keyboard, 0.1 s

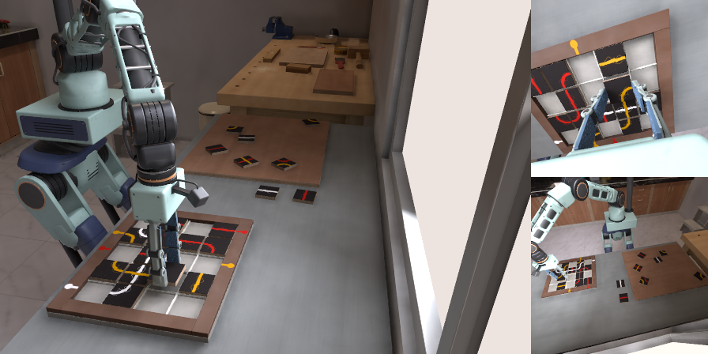R -176 518 653, 0 100 0, -19 0 -98, 54. Base. Camera 573, 1 45 89, 100 -2 0

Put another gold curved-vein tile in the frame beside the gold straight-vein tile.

> f4 x7
